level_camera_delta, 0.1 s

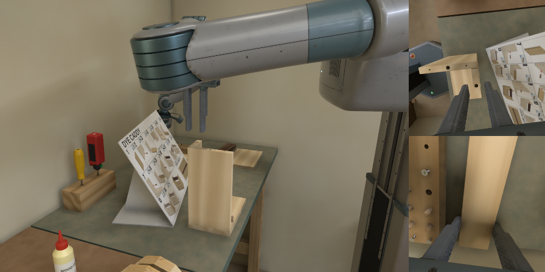R -233 510 1383, -24 97 10, -38 0 -92, 59. L -24 235 841, 1 100 2, -95 0 31, 30. Base. Camera 538, 0 30 95, 100 0 0

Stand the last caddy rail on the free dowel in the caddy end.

R503460499500500500489 L496483515511479497500 B500500500
